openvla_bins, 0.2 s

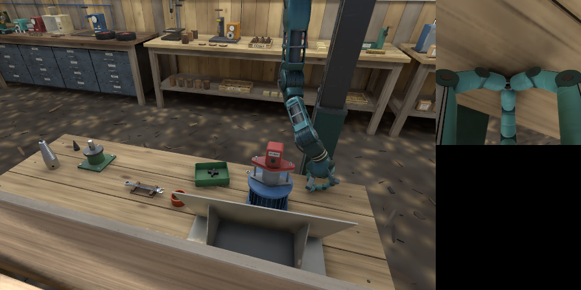R 385 175 973, 1 83 56, -96 -15 24, 8, tips 0 -13 135, 10 6 135, -11 6 135. Base. Camera 692, -1 -83 -56

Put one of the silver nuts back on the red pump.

128 124 124 128 128 128 0 128 128 128 128 128 128 128 128 128 128 128 128
